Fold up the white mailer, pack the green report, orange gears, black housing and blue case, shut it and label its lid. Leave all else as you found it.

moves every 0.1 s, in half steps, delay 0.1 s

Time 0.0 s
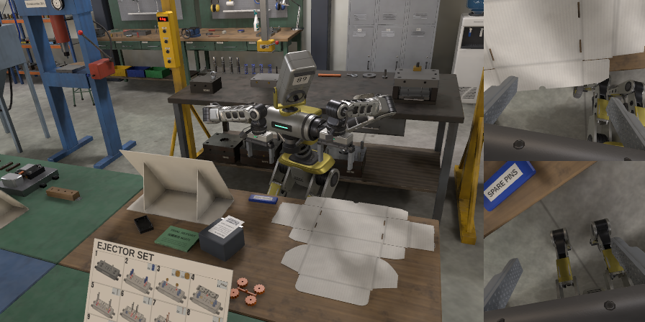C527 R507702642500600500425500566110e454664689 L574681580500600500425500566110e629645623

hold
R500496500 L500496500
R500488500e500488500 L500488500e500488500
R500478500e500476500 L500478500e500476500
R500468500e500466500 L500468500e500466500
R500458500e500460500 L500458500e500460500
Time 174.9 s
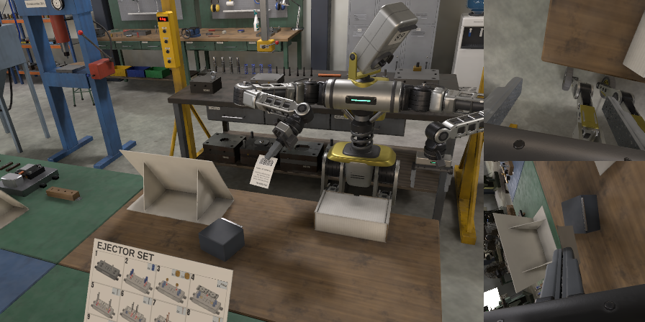C527 R516664570433558454534579551000e496626639 L655701560500600500408500539100e724637577

R603494464503492499500e563438409
R600496456500494500500e577430413
R598500455500494500500e586432422
R599504458500492500500e592440432
R601510463501492498500e588468436
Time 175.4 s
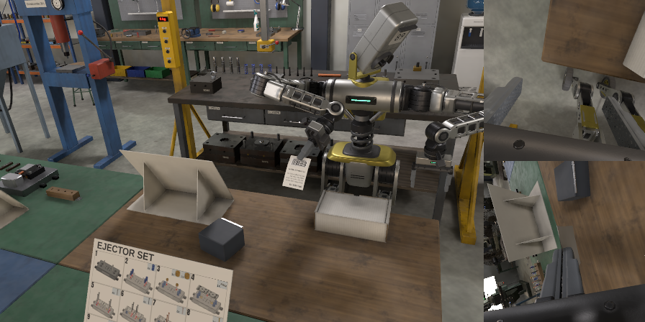C527 R541664560436558450530579553000e512612620 L655701560500600500408500539100e724637577

R603520473501492498500e588486441
R598536491500492500500e587494447
R592548508500492500500e581506453
R585560522499492497500e581508462
R576570531498492499500e578518465
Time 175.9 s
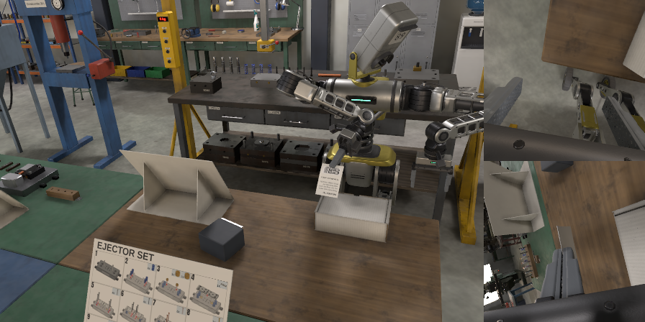C527 R570675558440559446527579556000e541608602 L655701560500600500408500539100e724637577

R566574533500492500500e568534467
R559574529500494500500e558548469
R543572521501496498500e548552475
R528568516e536548482
R516552517e518548487
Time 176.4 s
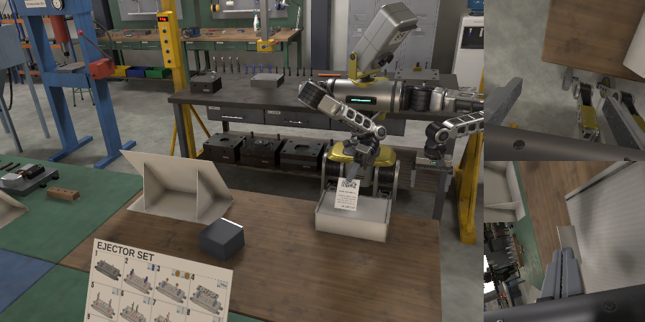C527 R584695566443559443524579557000e557620595 L655701560500600500408500539100e724637577

R513538524e512542490
R509536522
R509538518
R504536513
R504532509
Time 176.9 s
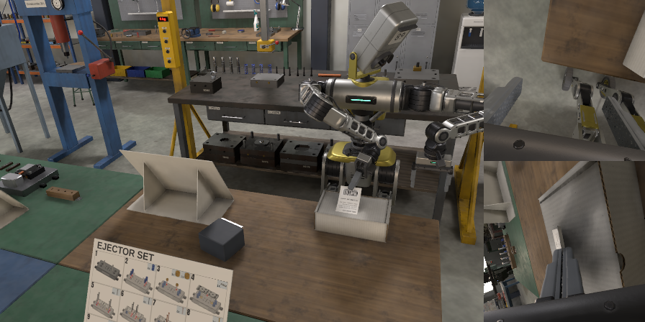C527 R587705571443559443524579557000e561630593 L655701560500600500408500539100e724637577

R502528505
R501522503500500500510
R500514500
hold
R500500500
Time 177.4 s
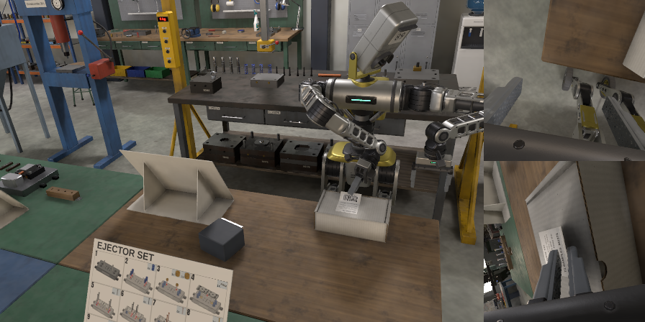C527 R587710571443559443524579557010e563633593 L655701560500600500408500539100e724637577

hold
hold
R509490509
R518480518
R524476523
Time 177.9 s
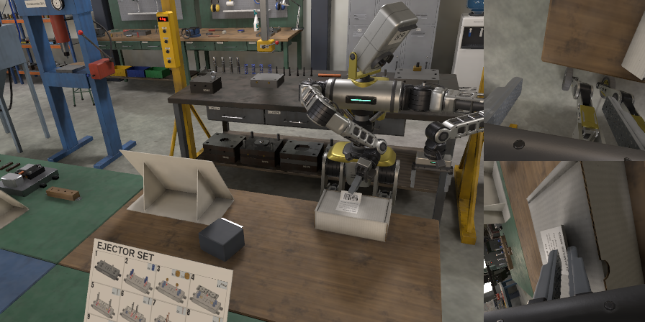C527 R589708573443559443524579557010e564633593 L655701560500600500408500539100e724637577

R521478520501500498497
R504484504506504487500
R487494487511506474495
R478508478512508468500
R479518476511508470500
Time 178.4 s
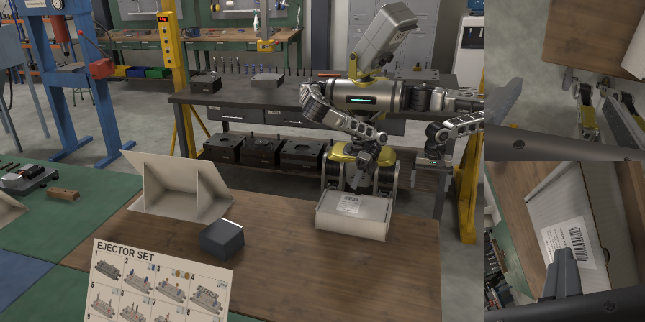C527 R589705573451571449539570560000e554630593 L655701560500600500408500539100e724637577

R487524482509508473500
R490526488507506477500
R495530493505504485500
R497530496504502493500
R500518500
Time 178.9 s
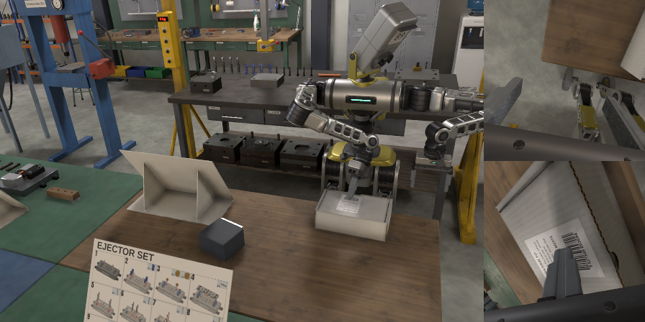C527 R586713570462582456553558562000e543634595 L655701560500600500408500539100e724637577

R500504500
R496488494
R493476483
R486482466
R480500454
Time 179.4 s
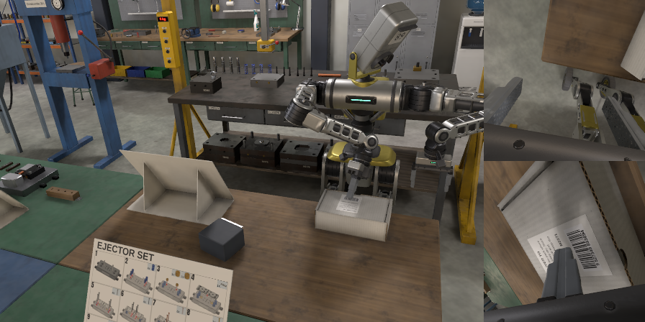C527 R585710566463582457553557562000e542632596 L655701560500600500408500539100e724637577

R486516466
R494522486
R500516496
R501504498
R497490492
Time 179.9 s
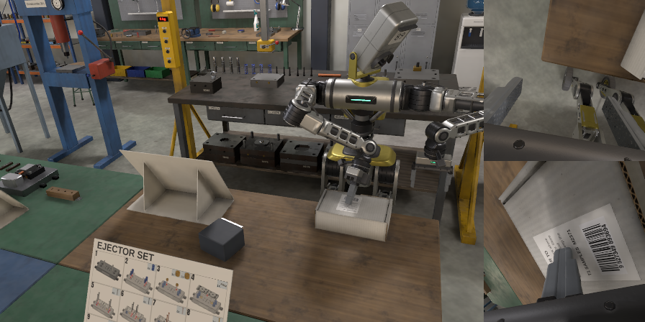C527 R583713561462582456553558562000e541634596 L655701560500600500408500539100e724637577

R493478483
R486484466
R480498454
R486514466
R494524486
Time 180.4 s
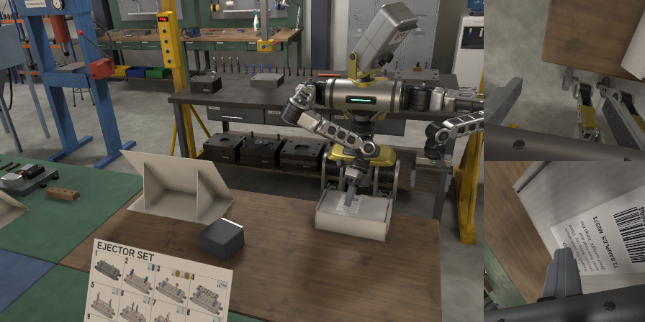C527 R579711553462582457553557562000e539633597 L655701560500600500408500539100e724637577

R499516497
hold
R500508500
hold
R500508500501500498500
hold
R499500502 L500500500500500500480
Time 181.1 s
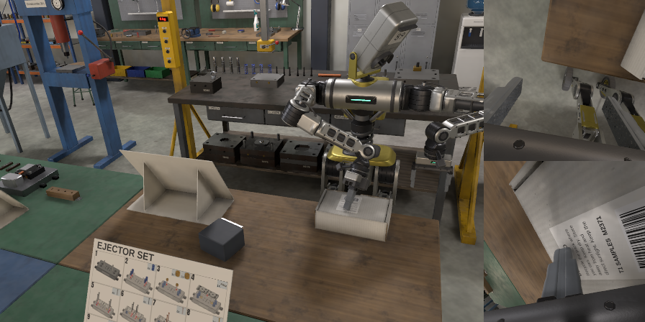C527 R579713552462582456553558562000e539634597 L655701560500600500408500539100e724637577

R504464511
R509422522500500500534
R519410543 L500498500
R527424563500500500540
R530440571502500501528e508456506
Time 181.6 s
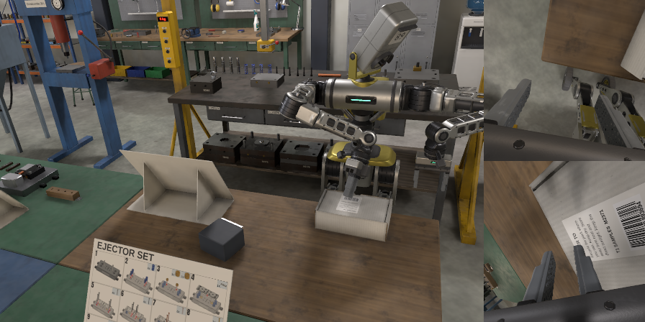C527 R581700558463582456553557562035e538626598 L655701560500600500408500539080e724637577

R529450568502500501531e516462504
R524460559
R519470547
R512486526
hold
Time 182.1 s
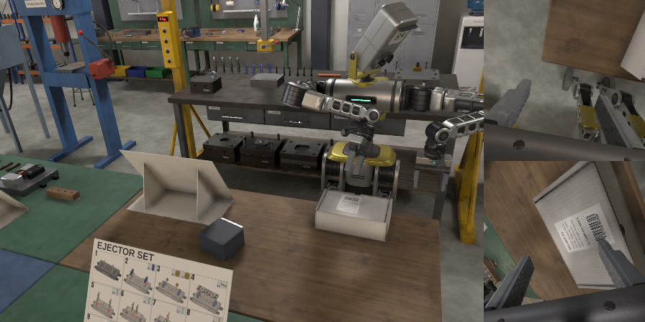C527 R588686575463582456553557563080e541617599 L655701560500600500408500539080e724637577

R500500500
hold
hold
hold
hold
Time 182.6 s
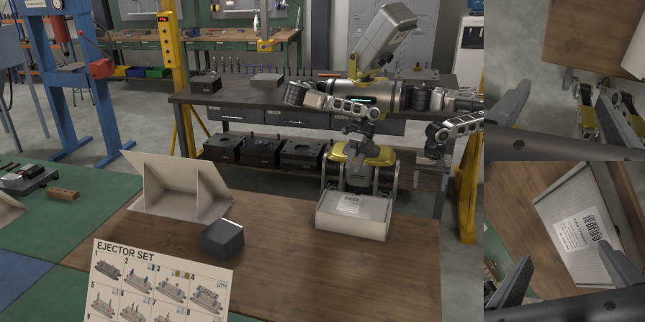C527 R589686575463582457553557563080e541617599 L655701560500600500408500539080e724637577

hold
hold
hold
hold
hold
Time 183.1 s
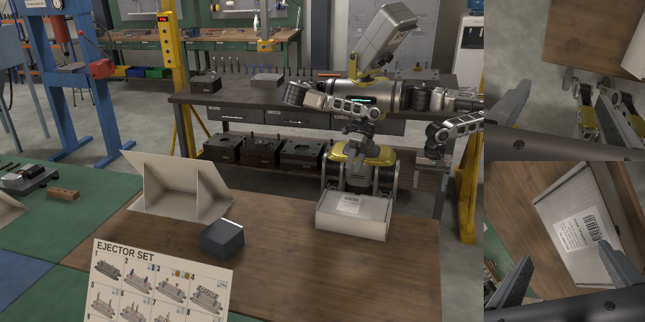C527 R589686575463582457553557563080e541617599 L655701560500600500408500539080e724637577

done
